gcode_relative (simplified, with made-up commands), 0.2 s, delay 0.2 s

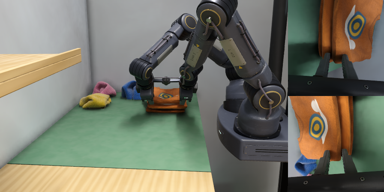R 463 -54 849, -10 -71 -70, -2 71 -71, 25. L 329 -57 849, 14 -70 -70, 2 -71 70, 25. Base. Camera 333 1224 1192, 12 -96 -25, -99 -12 -2

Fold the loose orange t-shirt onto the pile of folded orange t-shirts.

T1 G91 G1 X0.0 Y14.5 Z8.4 A0.0 B0.0 C0.0 S29.5
T2 G91 G1 X0.5 Y11.9 Z8.6 A0.0 B0.0 C0.0 S29.4
